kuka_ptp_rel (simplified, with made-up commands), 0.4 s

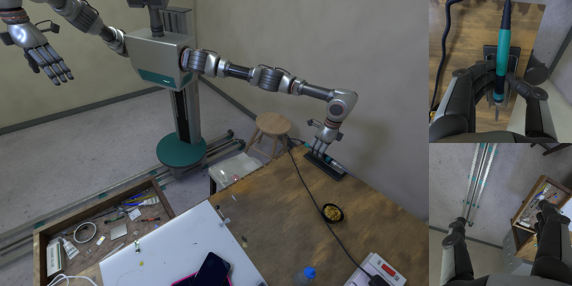R joints 130 -16 -114 28 138 -109 -47, 628 14 1156, 0 0 -100, 0 100 0, 126, tips 0 -75 145, 23 74 147, 0 74 147, -23 74 147. L joints 121 103 -98 34 -111 93 81, 181 940 810, 3 5 -100, -87 49 0, 14, tips 0 17 144, 23 -14 146, 0 -15 147, -23 -16 147. Torso joints 528. Base. Camera 934 787 1437, -65 -32 -69, -46 89 1

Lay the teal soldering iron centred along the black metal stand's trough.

R: PTP_REL {A1 0.35, A2 0.65, A3 -0.22, A4 1.32, A5 0.45, A6 0.56, A7 0.33}
L: PTP_REL {A1 -3.89, A2 0.21, A3 8.63, A4 2.42, A5 -3.45, A6 3.97, A7 0.62}
L: GRIP(32.1)
L: SET_thumb({thumb_x 0.0, thumb_y 11.0, thumb_z 0.2})
L: SET_index({index_x 0.0, index_y -10.8, index_z 0.4})
L: SET_middle({middle_x 0.0, middle_y -10.9, middle_z 0.4})
L: SET_ring({ring_x 0.0, ring_y -9.6, ring_z 0.2})
